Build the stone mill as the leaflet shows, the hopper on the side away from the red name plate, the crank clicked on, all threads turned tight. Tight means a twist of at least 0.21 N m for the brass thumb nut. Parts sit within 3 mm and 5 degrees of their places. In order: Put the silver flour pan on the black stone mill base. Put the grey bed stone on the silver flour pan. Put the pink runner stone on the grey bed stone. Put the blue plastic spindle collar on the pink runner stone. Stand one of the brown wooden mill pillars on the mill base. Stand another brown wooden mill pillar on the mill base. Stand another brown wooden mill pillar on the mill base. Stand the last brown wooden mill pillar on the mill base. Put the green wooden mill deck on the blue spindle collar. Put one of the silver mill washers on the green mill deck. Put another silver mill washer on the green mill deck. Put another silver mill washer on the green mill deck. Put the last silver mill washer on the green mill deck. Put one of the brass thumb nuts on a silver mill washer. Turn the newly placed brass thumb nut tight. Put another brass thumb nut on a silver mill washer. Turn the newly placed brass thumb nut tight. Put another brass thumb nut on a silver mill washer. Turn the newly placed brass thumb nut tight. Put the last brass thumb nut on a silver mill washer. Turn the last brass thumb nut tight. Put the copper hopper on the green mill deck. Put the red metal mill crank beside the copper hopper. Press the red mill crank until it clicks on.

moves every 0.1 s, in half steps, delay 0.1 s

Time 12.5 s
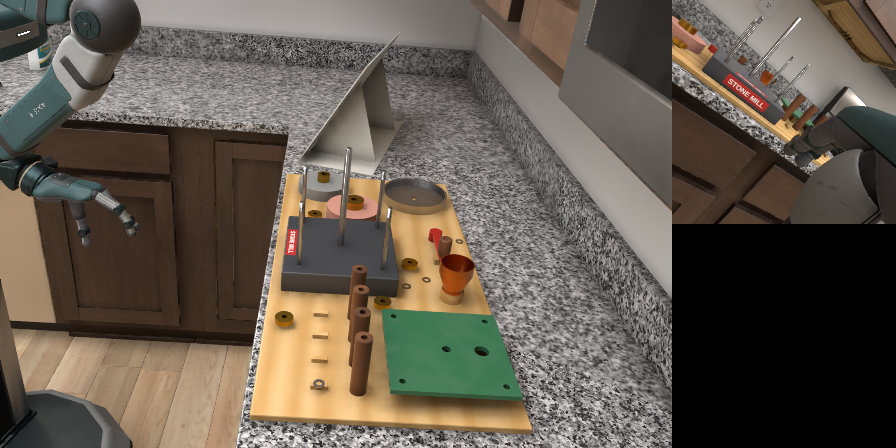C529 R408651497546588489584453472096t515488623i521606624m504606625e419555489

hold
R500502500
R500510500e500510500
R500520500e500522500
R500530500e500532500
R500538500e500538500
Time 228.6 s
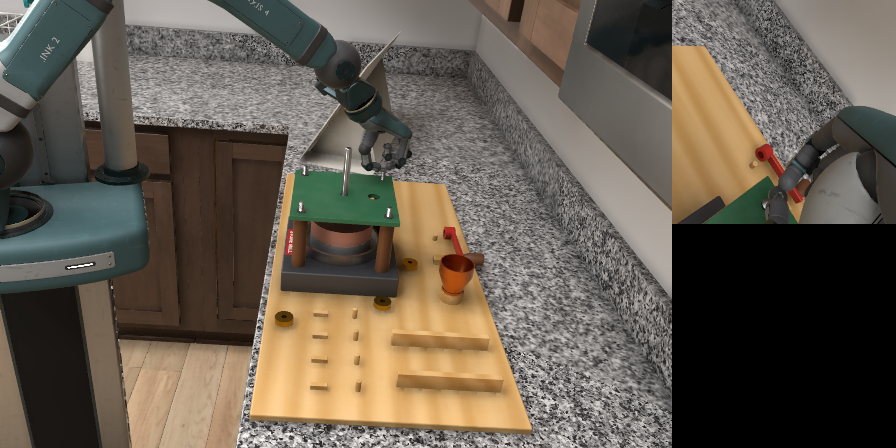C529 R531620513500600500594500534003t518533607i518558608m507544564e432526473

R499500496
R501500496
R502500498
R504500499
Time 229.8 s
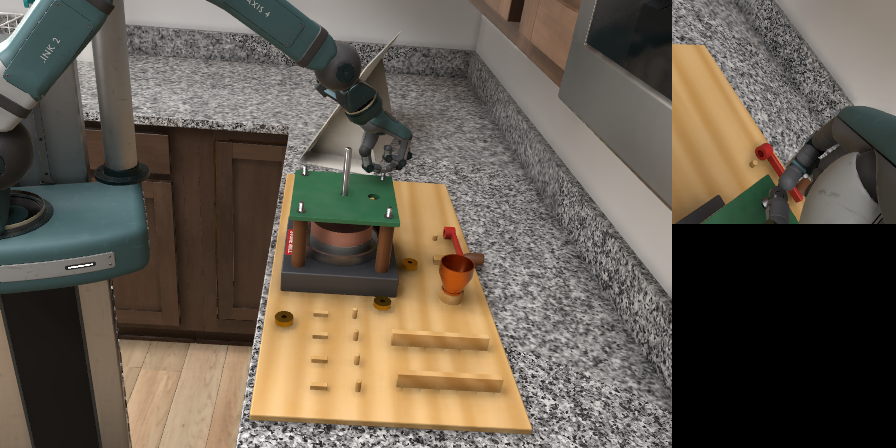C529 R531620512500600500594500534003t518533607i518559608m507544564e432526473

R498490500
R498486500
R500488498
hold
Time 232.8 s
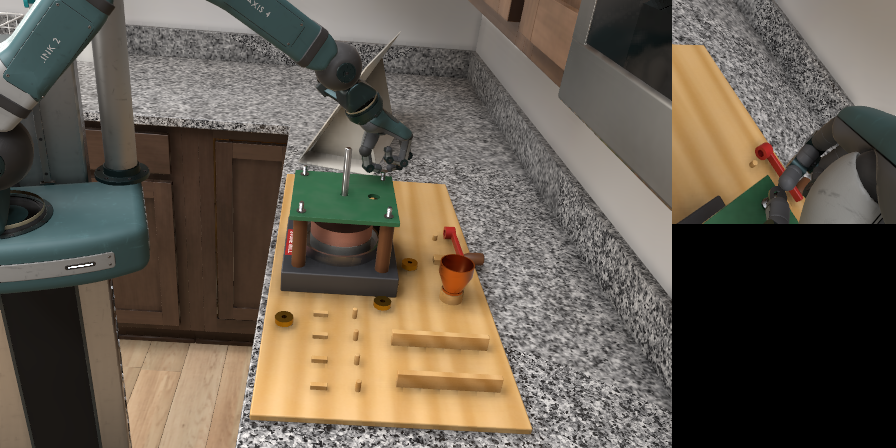C529 R531620513500600500594500534003t518533606i518558608m507544567e432526473

R500512500
hold
hold
hold
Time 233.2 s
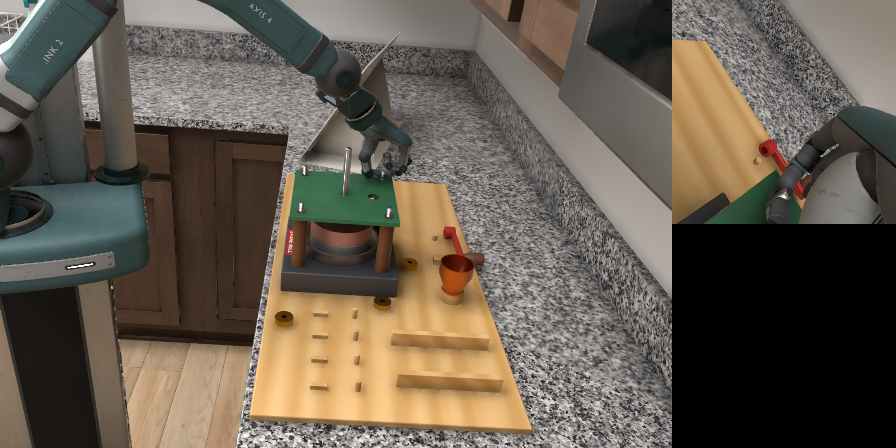C529 R531623513500600500594500534003t518533606i518559608m507544567e433527473

Ri500498499
Rt500501500i500499500
Rt500498500i500502500
Rt500495500i500505500
Rt500495501i499506500
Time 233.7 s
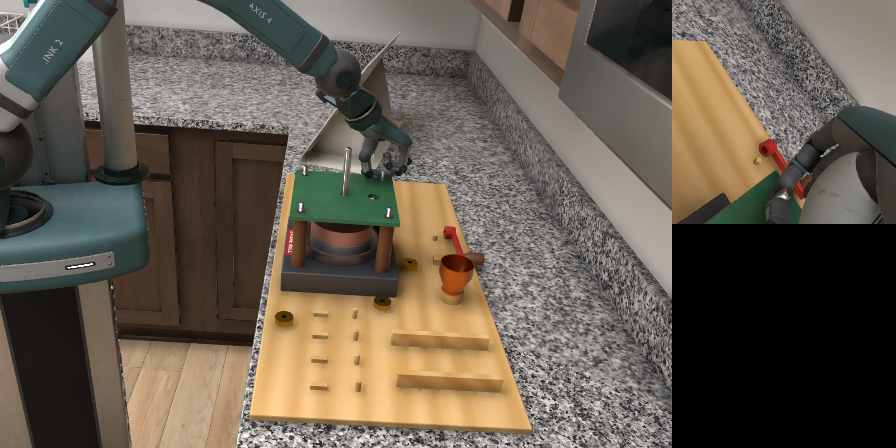C529 R531623513500600500594500534004t518532606i518559608m507544567e433527473

Rt500498500m500499503
Rm500499505
Rm500500505
Rm500500504
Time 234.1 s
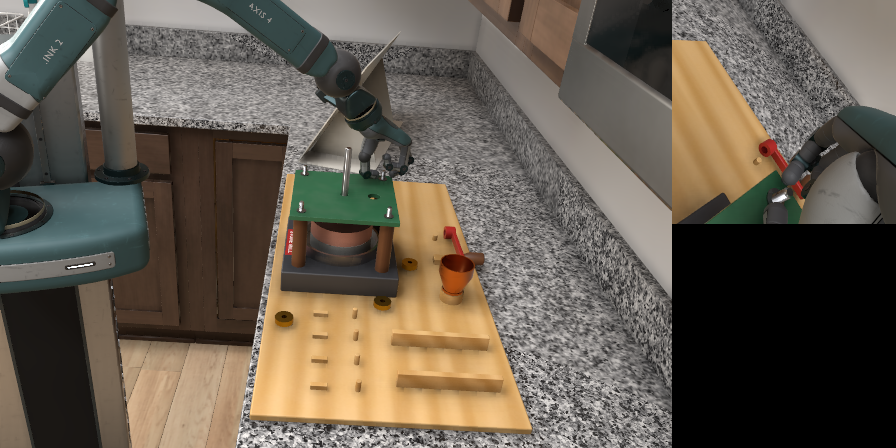C529 R531623513500600500594500534010t518529607i517565608m507543571e433527473

Ri500500499
R500494500
R498484500m500500501
R498478500
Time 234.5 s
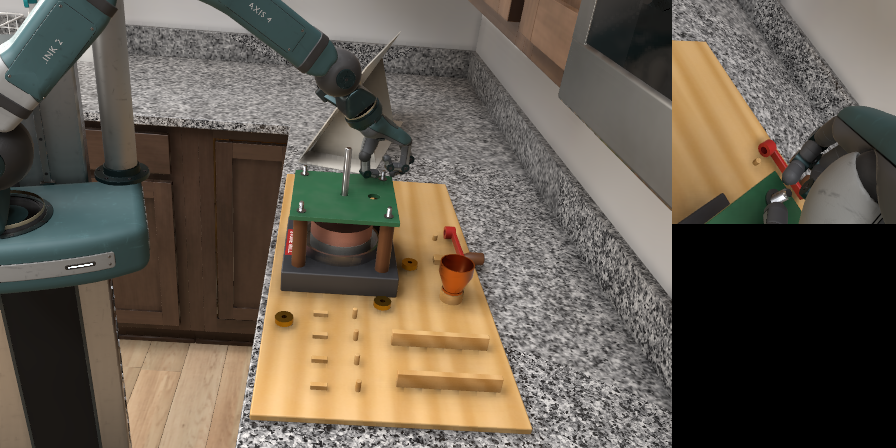C529 R531623513500600500594500534010t518529606i518565608m507543573e433527473

R500478498
R500486498
R500494500
hold
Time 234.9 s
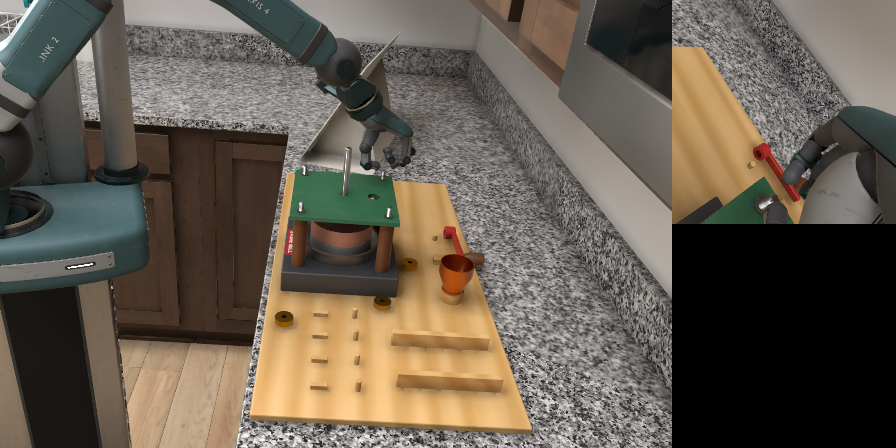C529 R531619512500600500594500534010t518529606i518565607m507543574e431526472

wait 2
Rt502501502i501498501m499500498
Ri501497499
Rm499500498
Rt502501502i501497499m499500498
Ri501497498m500500498
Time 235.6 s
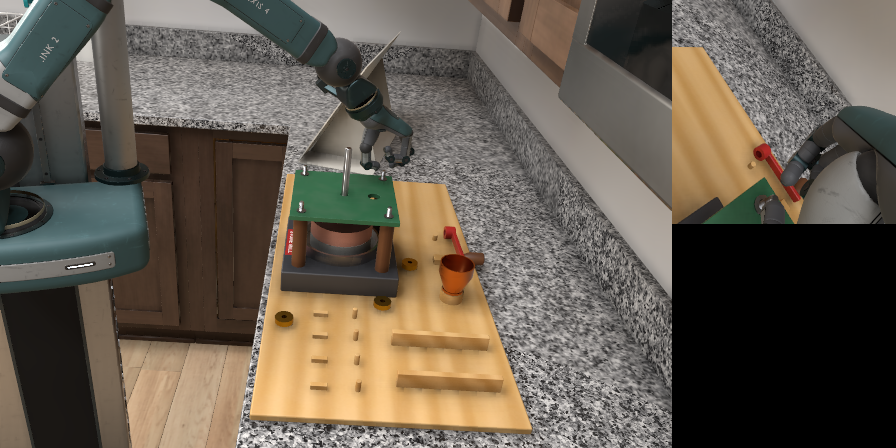C529 R531619513500600500594500534008t519530608i518563607m506543572e431526472

Rt502500502m500500498
Rt502499502i501497498m500500498
Ri501497498
Rt502499502m500499498
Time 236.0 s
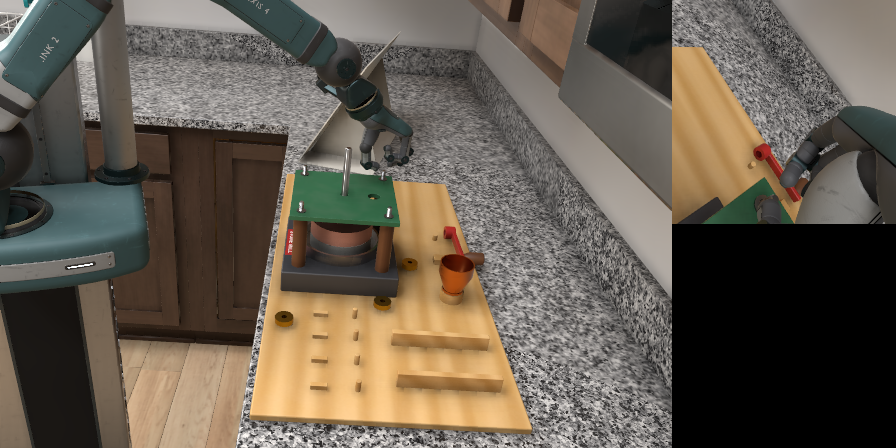C529 R531619513500600500594500534006t522530611i520559605m505543570e431526472

Ri501497498
Rt502499502
Rt501499502i500497498m500499499
R500498500t501499502i500497498m500499499
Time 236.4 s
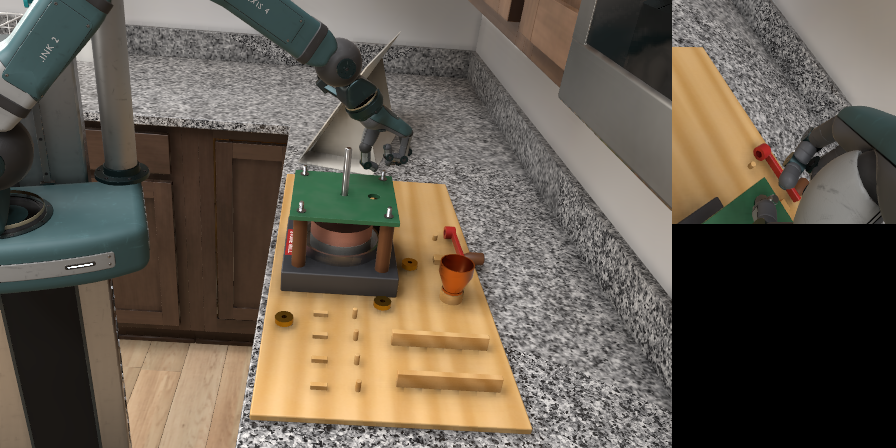C529 R531619513500600500594500534005t524529613i521556603m505543568e431526472

R507490495500502502500t501498502m500499499
R516480487502506502500t501498502i500498498m500499499
R540478472505516505500t501498502i500498498m500499498
R562478456507524507500t500498502i500498498
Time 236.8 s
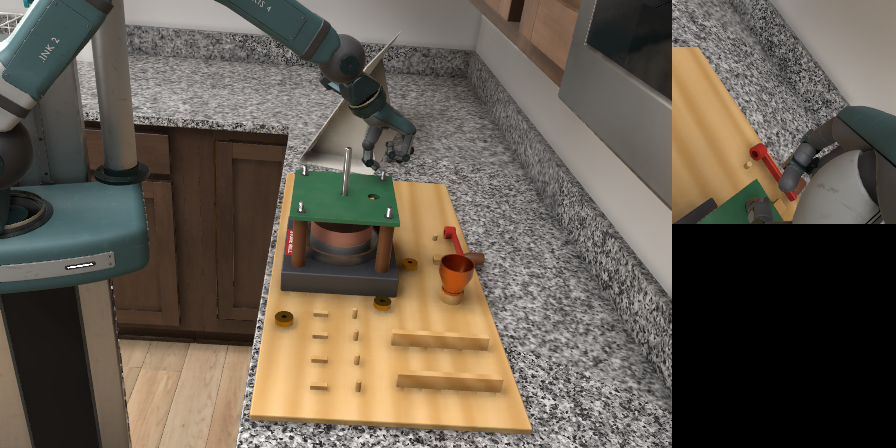C529 R533617511499600501595500532005t525527615i521553601m505541567e432526472

R577486446509530509500t500497502i500498498
R580496443509532509500t500497502i500498498m500499499
R578518443511530506500t500497502i500498498
R571544447509528507500t500497502i501498498
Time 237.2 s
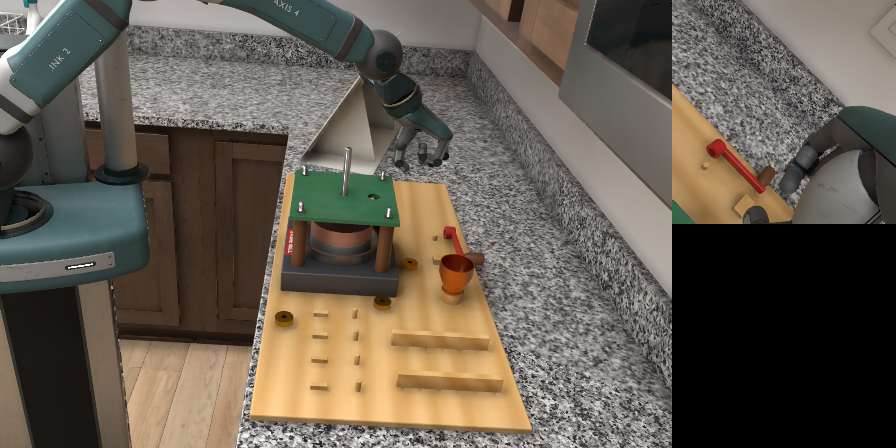C529 R547614502494599508599505513007t525524618i521551598m505541565e441532470

R549572462507520505500t500496502i501498498
R529592477504510501500t500496502i500498498
R511598490502504498500t500496502i499498498
R501594496t500496502i499498498
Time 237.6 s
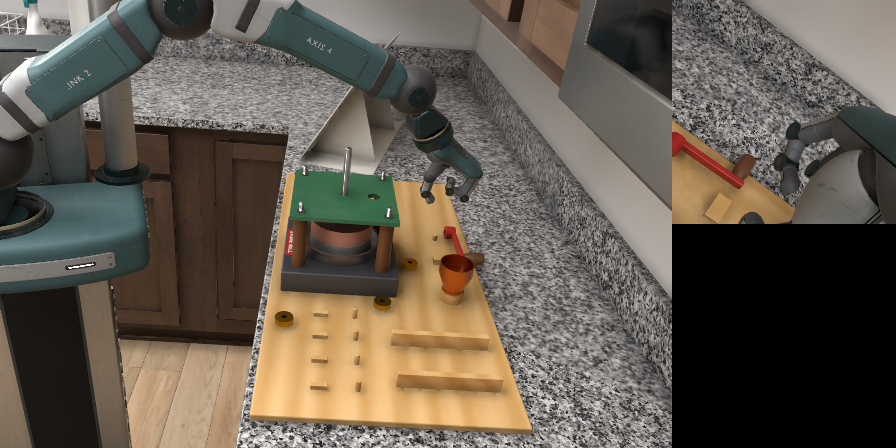C529 R558627494491599514600509498010t525520620i521548596m505540564e452544468

R500580498t500496501i499498498
R500564498t499496501i499498498
R498542498t499496501i499498498
R498524500i499498498
